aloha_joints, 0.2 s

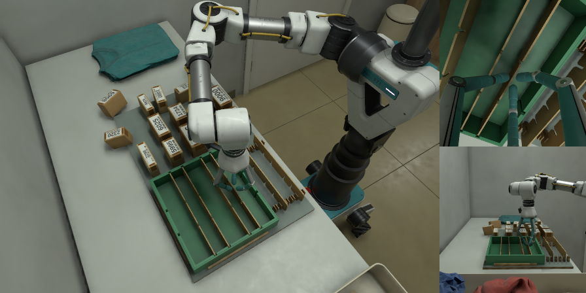R joints 108 33 -100 99 -80 85 65, 512 -47 66, -3 1 -100, -100 1 3, 13, tips 0 -13 200, 11 7 200, -11 7 199. Torso joints 245. Base. Camera 751 301 875, -28 -50 -82, -87 50 -1
[1.888, 0.569, -1.748, 1.722, -1.404, 1.476, 1.140, 0.07, 0.000, -0.013, 0.200, 0.011, 0.007, 0.200, -0.011, 0.007, 0.199, 0.245, 0.000, 0.000, 0.000]

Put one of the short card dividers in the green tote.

[1.927, 0.573, -1.721, 1.734, -1.366, 1.517, 1.150, 0.07, 0.000, -0.013, 0.200, 0.011, 0.006, 0.199, -0.011, 0.007, 0.199, 0.245, 0.000, 0.000, 0.000]
